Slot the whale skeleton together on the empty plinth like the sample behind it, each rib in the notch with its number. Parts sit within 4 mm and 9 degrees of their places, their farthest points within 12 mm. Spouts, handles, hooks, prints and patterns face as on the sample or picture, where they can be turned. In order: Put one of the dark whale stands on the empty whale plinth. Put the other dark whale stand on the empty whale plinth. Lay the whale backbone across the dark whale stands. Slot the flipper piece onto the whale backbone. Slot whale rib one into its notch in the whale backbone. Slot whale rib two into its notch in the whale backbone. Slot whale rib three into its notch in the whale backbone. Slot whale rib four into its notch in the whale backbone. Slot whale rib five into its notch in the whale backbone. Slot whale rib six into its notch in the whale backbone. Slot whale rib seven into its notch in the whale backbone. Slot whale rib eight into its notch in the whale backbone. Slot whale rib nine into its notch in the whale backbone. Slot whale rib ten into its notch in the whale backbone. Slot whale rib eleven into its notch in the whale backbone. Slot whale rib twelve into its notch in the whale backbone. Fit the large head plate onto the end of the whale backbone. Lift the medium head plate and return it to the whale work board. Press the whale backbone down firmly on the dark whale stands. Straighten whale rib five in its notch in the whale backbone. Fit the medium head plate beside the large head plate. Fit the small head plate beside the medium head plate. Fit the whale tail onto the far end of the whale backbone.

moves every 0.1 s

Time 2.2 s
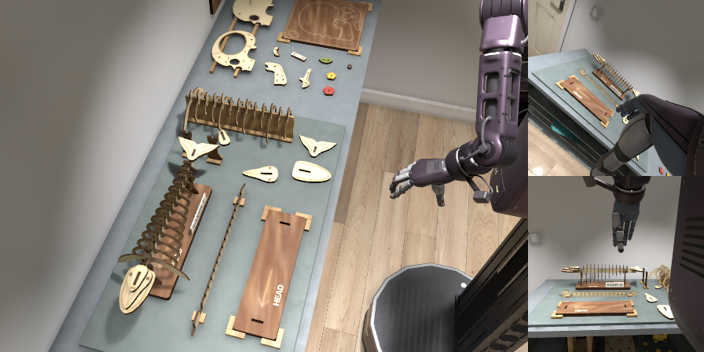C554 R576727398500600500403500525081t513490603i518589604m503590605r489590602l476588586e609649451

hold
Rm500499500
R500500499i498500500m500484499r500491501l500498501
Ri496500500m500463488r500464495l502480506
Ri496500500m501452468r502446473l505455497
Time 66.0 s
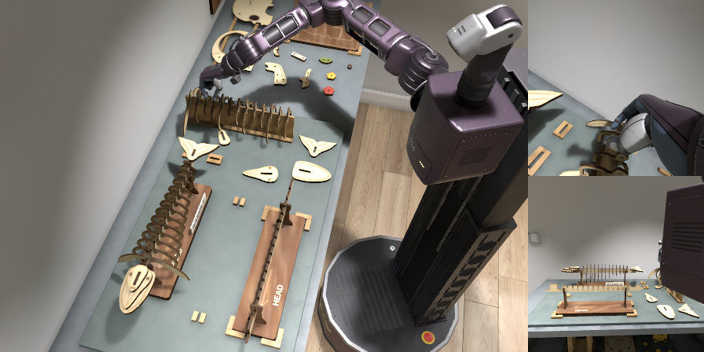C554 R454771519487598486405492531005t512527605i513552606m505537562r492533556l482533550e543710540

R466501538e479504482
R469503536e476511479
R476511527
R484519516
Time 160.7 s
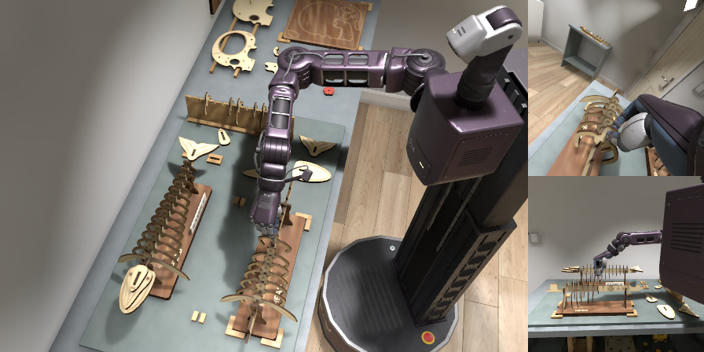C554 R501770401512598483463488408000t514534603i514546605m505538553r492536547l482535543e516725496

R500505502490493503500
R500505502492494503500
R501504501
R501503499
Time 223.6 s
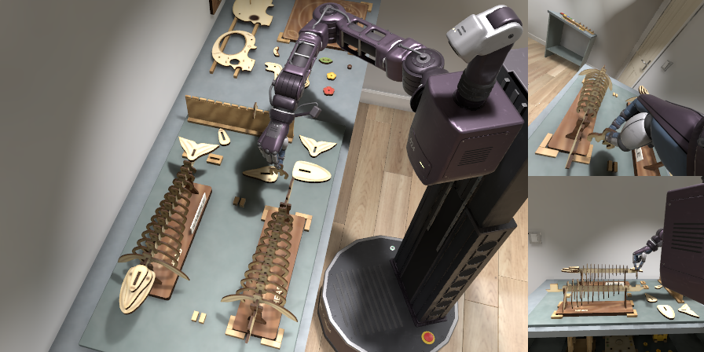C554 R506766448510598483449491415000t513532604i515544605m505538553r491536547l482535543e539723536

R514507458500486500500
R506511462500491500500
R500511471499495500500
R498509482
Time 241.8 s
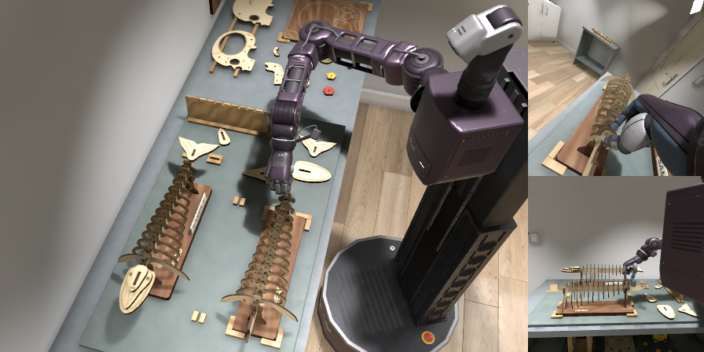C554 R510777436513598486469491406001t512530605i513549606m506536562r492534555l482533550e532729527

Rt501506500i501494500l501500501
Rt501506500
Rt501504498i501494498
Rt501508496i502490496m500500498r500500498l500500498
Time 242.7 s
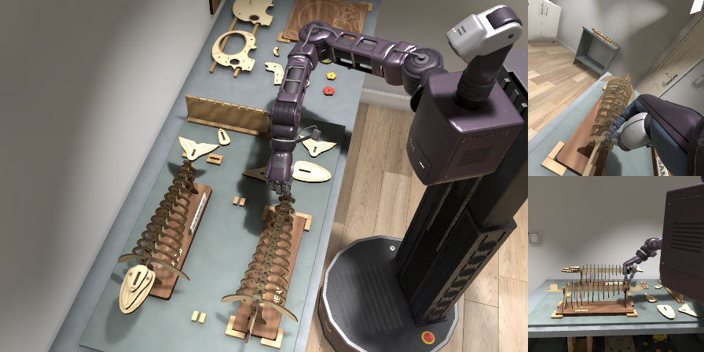C554 R510777436513598486469491406000t512533604i514545606m506537558r492534552l483533547e532729527

Rm500500497r500500498l500500498
hold
Rm500500498r500500498l500500498
R501499499
R501498499t502511496m500501498r500501498l500501498
hold
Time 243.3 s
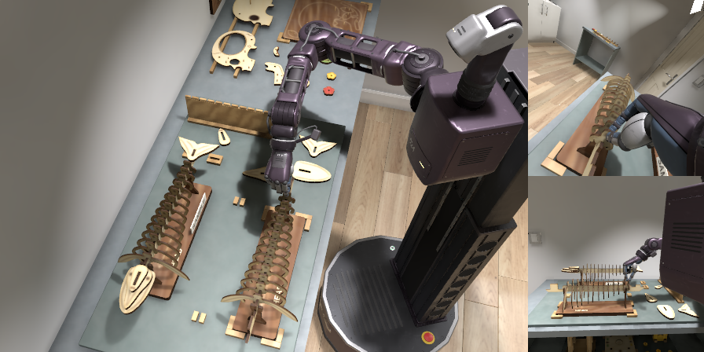C554 R510777436513598486469491406000t512533604i514545606m506537554r492534549l482533544e532729527

hold
hold
R502501500498500500500t502517493i503483492r500501499l500501500
R502503501497501501500t503523489i504478488
R502504501497501501500i504477488
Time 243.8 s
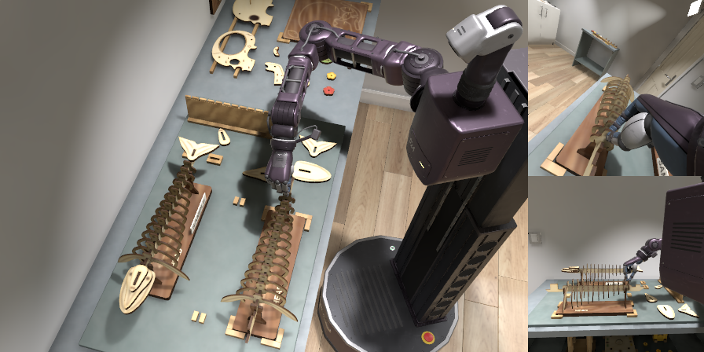C554 R510777436513598484468489406000t512534604i514545605m506538553r492535548l482535543e533730528

R501506500r499501499
R501507500l500500499e500499500
R501508500
hold
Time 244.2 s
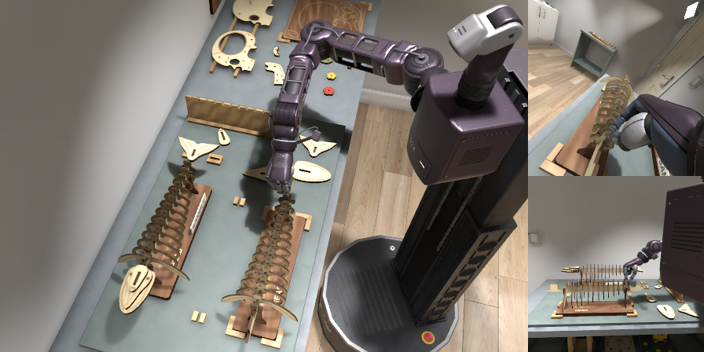C554 R510779436512598482468487406000t512535604i514545606m506538553r491536547l482535543e533730528

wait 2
Rt502511496i502487495
R501502500t500499500i500499500
R501501501t500498500i500502500
R502500501t500495500i499504499
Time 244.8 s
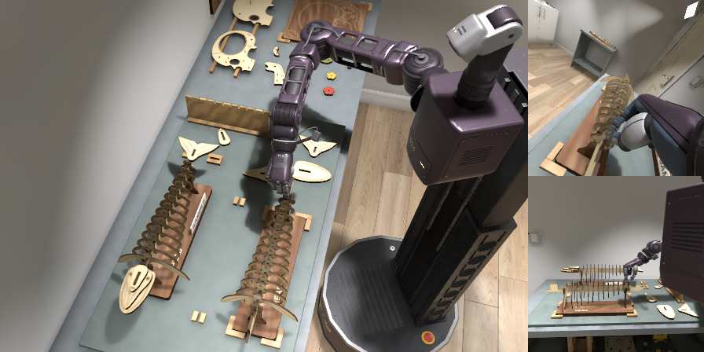C554 R510779437512598482468487406000t512534604i515547606m506538553r491536547l482535542e533730528

Rt500494500i499505499m500499502r500500501l500500501
Ri498505499m500500505r501497503l500499502
Rt500497501m500500506r500498505l501498505
Rt500498501i499501500r500499503l501499503
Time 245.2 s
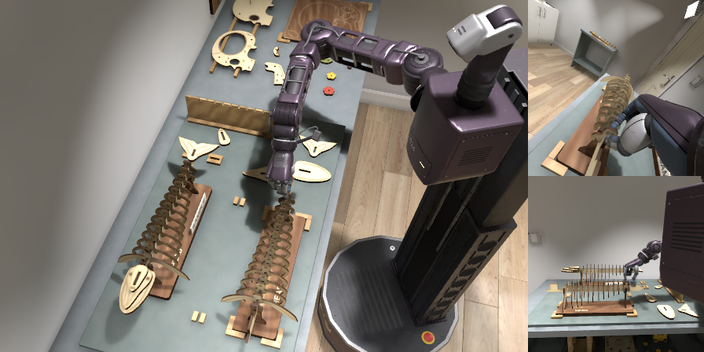C554 R511779437513598482468487406004t512528604i513552605m506537556r492534549l481534544e533730529

R501499499i500499500m499501503r500500502
R501495499m499500502r500501503l500500501
R501489499
R501478499m500500502r500501503l500500501
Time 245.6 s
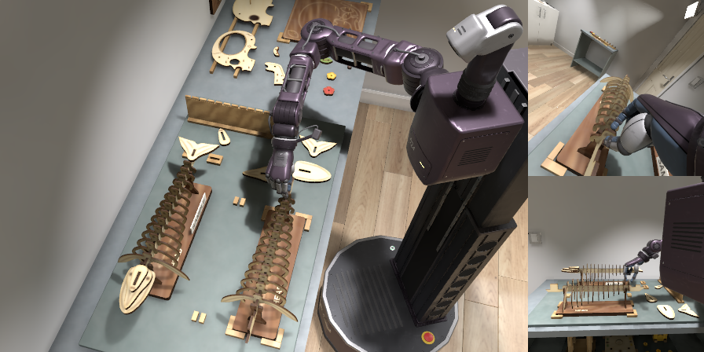C554 R511777437512598482468487406005t512527605i513552605m505537560r492534553l482533547e533729529

R501470499r500500502l500500501
R501465499m500500501l500500501
R501466499m500499501l500500501
R501474499r500499501l500500501
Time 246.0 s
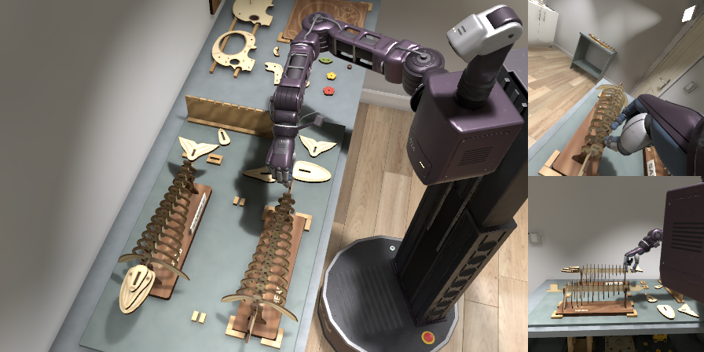C554 R511764437512598483468487406005t512527605i513552605m505537562r492534555l482533548e533723530

R501484499l500500501
R501493499
Rl501500501
R500499499
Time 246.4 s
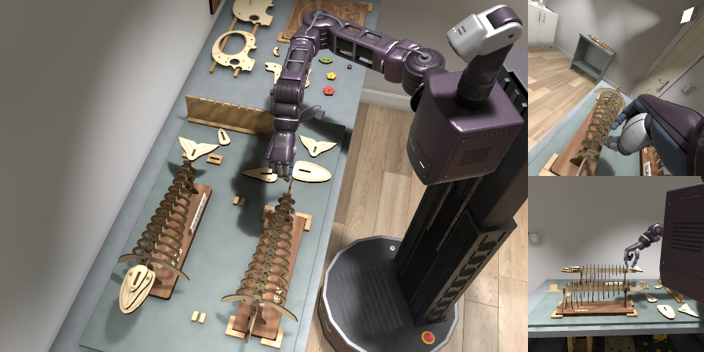C554 R511760437512598483468487406005t512527605i513552605m505536562r492534556l482533549e533722530

hold
hold
R501500499t500496501i500506502m500500504
Rt500485502i499518502m499504518
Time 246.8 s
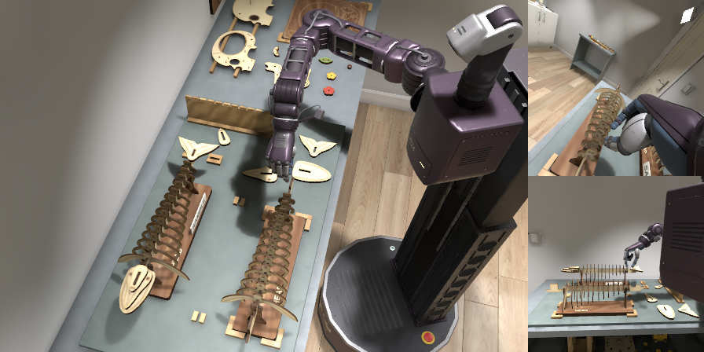C554 R510760437512598483468487406008t512525605i513555606m505536564r492534556l482533550e533722530

Rt500472501i504529501m498522537
Rt501468498i505529498m499543538
Rt501475497i504520497m501545525
Ri504510497m502535508
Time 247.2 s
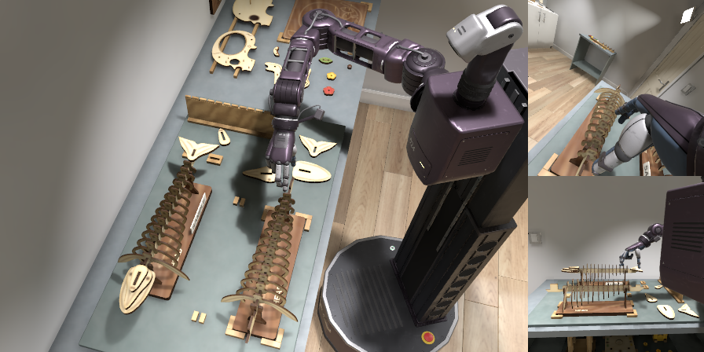C554 R511760437512598483468487406076t513493604i517585606m504578606r492534556l482533550e533722530

Rm501518500
hold
Rm500503500
Ri501504499
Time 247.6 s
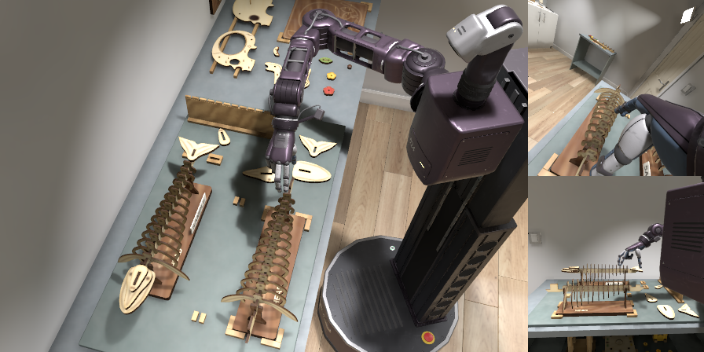C554 R510760437512598483468487406081t513490603i519585606m505590605r492534556l482533550e533722530

hold
hold
R501497499
R501492499e500491500
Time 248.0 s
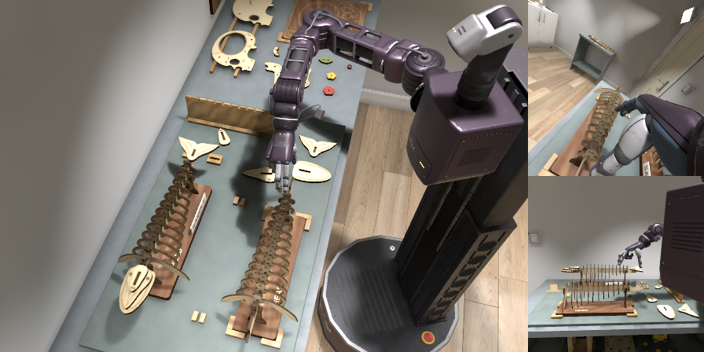C554 R511759437513598483468487406081t513490603i520589604m505590605r492534556l482533550e533722530

R501486499e500483500
R501480499e501478500
R501475499e501477501
R501471499e500474500
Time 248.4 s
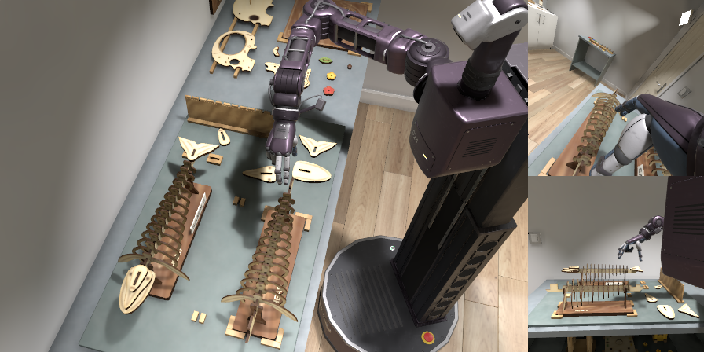C554 R510751437512598482468487406081t513490603i520589604m505590605r492534556l482533550e533713530

R501474499e500475500
R502477499e501478501
R501477499e501478501
R501477499e501477501
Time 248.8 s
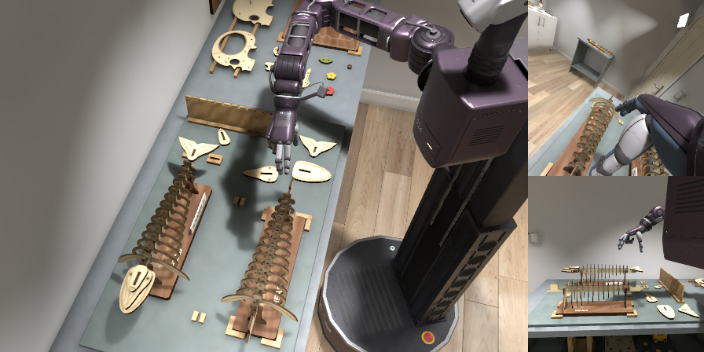C554 R510739437512598482468487406081t513490603i520589604m505590605r492534556l482533550e533703530

R501476499e501475500
R501477499e501476500
R501476499e501476500
R501476499e501477500
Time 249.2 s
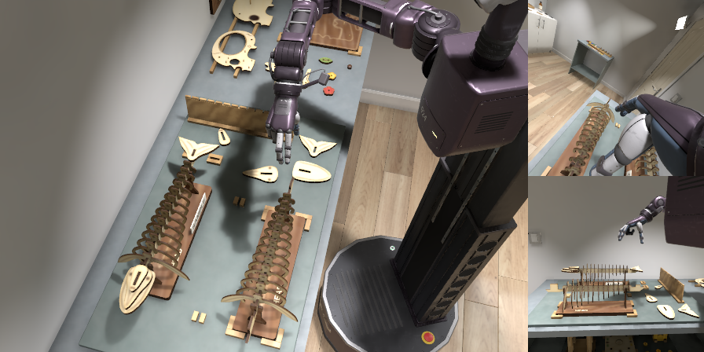C554 R511730437512598483468487406081t513490603i520589604m505590605r492534556l482533550e533693530

R501476499e501477500
R501477499e501476500
R501479499e501478501
R501483499e501480501
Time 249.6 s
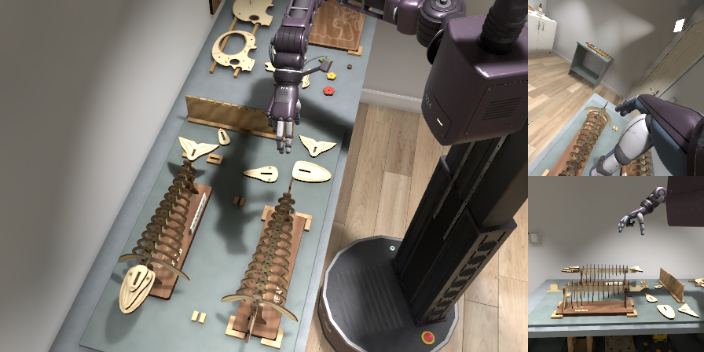C554 R510720437512598482468487406081t513490603i520589604m505590605r492534556l482533550e533683530

R501488499e501486501
hold
R501498499
hold
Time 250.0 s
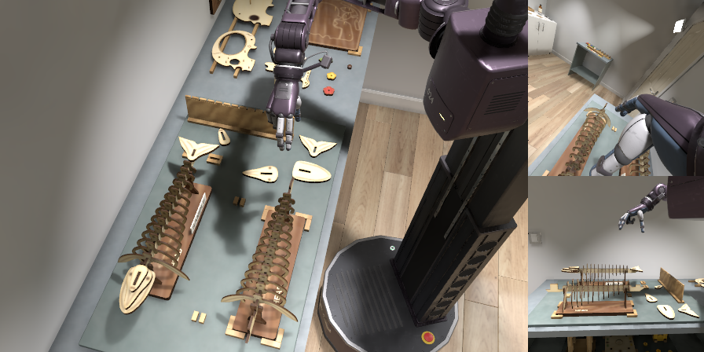C554 R511718437513598483468487406081t513490603i520589604m505590605r492534556l482533550e533680530

hold
hold
R503503502501500501500
R505509507
R508518516502499502500
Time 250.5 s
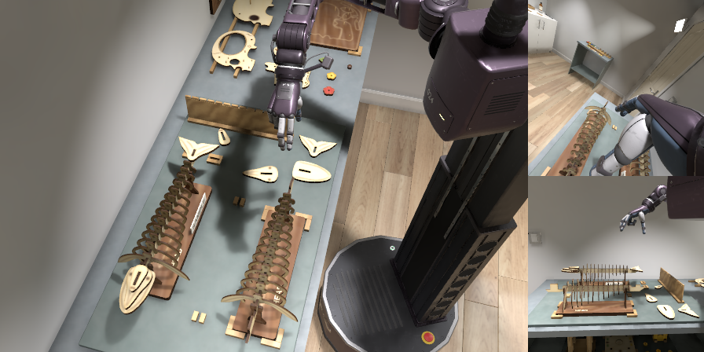C554 R512721439511598483468488406081t513490603i520589604m505590605r492534556l482533550e534680531

R510525523503499502500
R512532528504499503500
R514535531504499503500
R515536532504499503500
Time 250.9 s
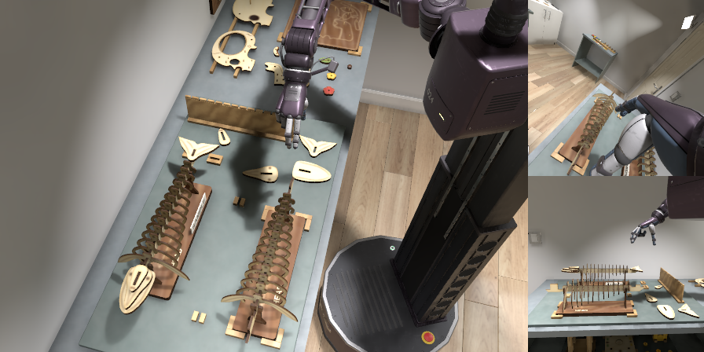C554 R516735452508599489470491405081t513490603i520589604m505590605r492534556l482533550e543683539

R515537532504499502500
R514537532504499503500
R514537533504499503500
R514536532504498503500
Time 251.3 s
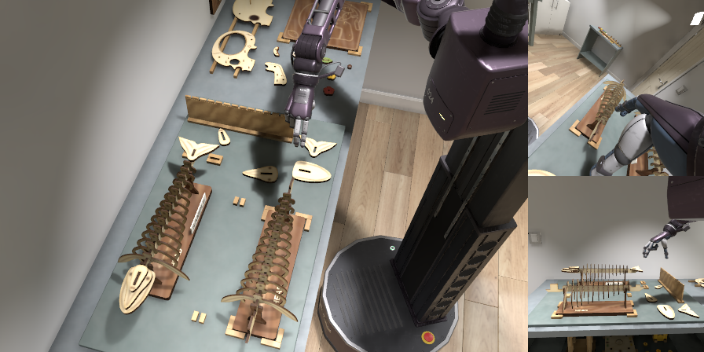C554 R522750466504600494472495404081t513490603i520589604m505590605r492534556l482533550e553685546

R513536531504499503500
R511536527504499503500
R510536523504499502500
R507536517
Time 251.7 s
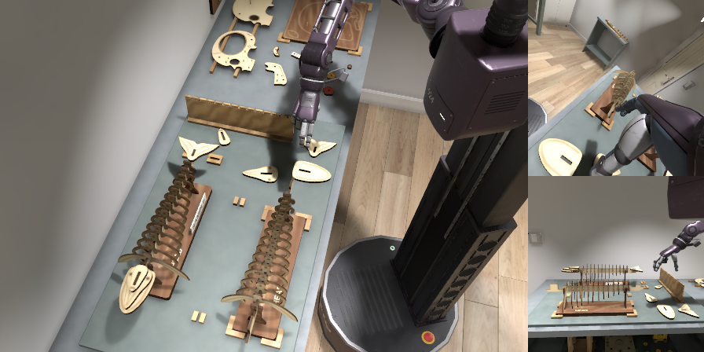C554 R526766478500600499473499404081t513490603i520589604m505590605r492534556l482533550e559686549

R505535511502500501500
R503533506
R502532503e490512492
R501531500
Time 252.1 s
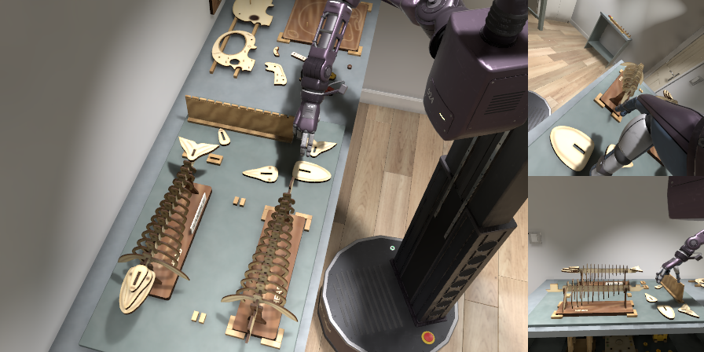C554 R527780481500600500473500404081t513490603i520589604m505590605r492534556l482533550e557691546

R500531499
R500531499
R500531499
R500530499
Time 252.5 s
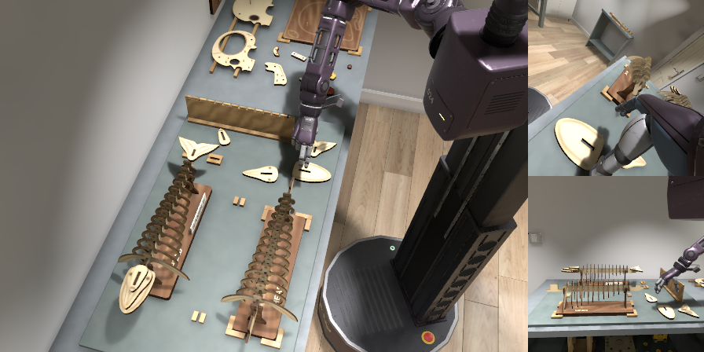C554 R527793481500600500473500404081t513490603i520589604m505590605r492534556l482533550e552698542

R500529499e496519489
R500523499e502519492
R501517499
R501508499
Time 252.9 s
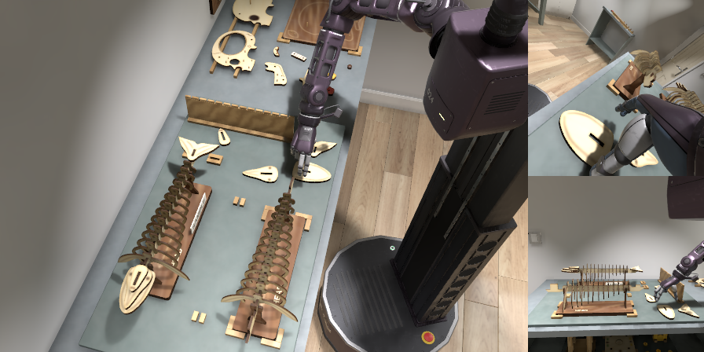C554 R527802481500600500473500404081t513490603i520589604m505590605r492534556l482533550e552705538

hold
hold
hold
hold
R501503499
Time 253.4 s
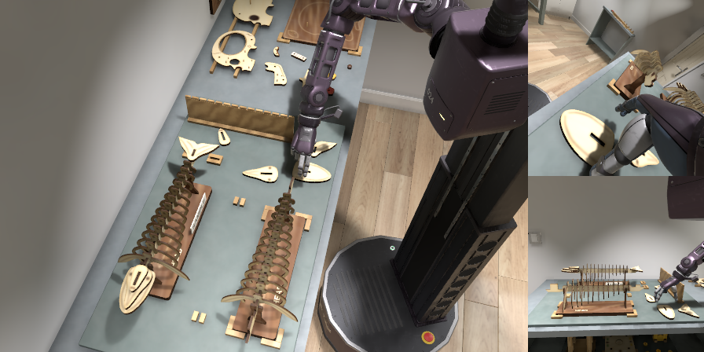C554 R527802481500600500473500404081t513490603i520589604m505590605r492534556l482533550e552706538

R501508498
R501515498
R501520498
R502521499
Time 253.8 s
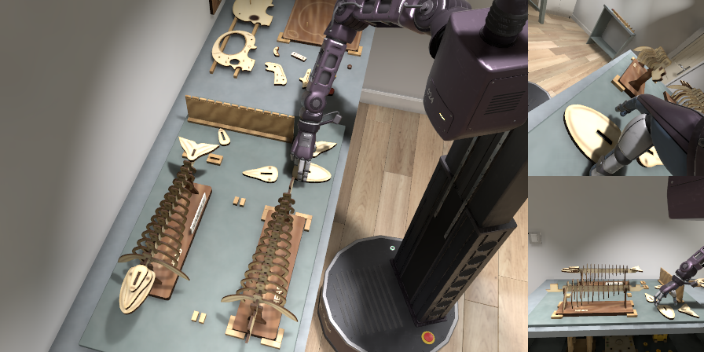C554 R527809480500600500473500404081t513490603i520589604m505590605r492534556l482533550e555712536

R501518499
R501514499
R501509499
R500505499
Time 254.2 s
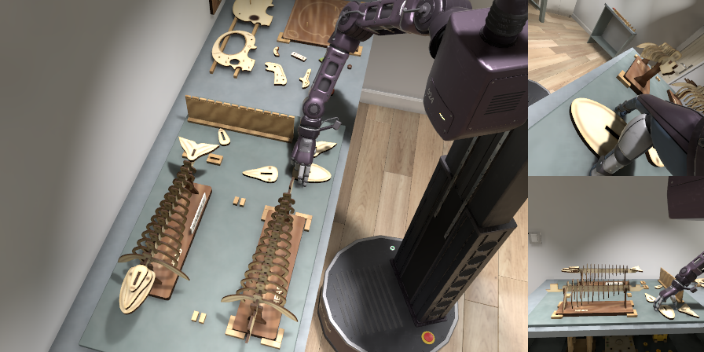C554 R528815480500600500473500404081t513490603i520589604m505590605r492534556l482533550e559718533

hold
hold
Rt499509501i500495501m500495500
Rt499510501i500495501
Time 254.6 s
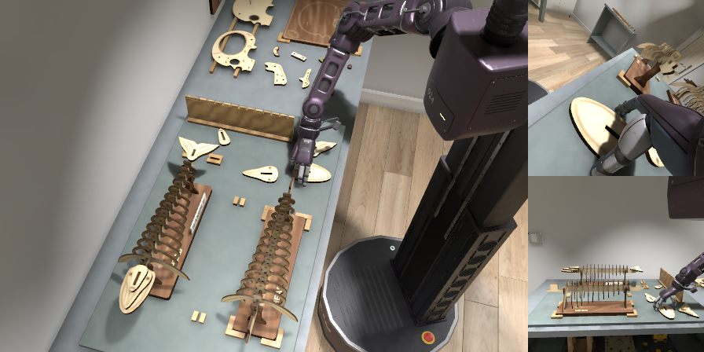C554 R528815480499600499473499404081t513491604i520588605m506590605r492534556l482533550e559719533

Ri500495501
Rt500506500i500499499m500494500
Rt500502500i500500499m499494500
Ri500505498m500494500
